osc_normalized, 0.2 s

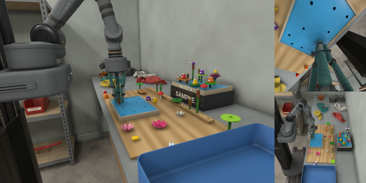R 352 99 52, 0 -1 -100, -17 -99 1, 21. Base. Camera 220 -595 279, 30 92 -26, 95 -32 -5

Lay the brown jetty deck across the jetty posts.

[0.013, 0.023, 0.120, 0.013, -0.003, 0.013, 0.68, 0.000, 0.000, 0.000]
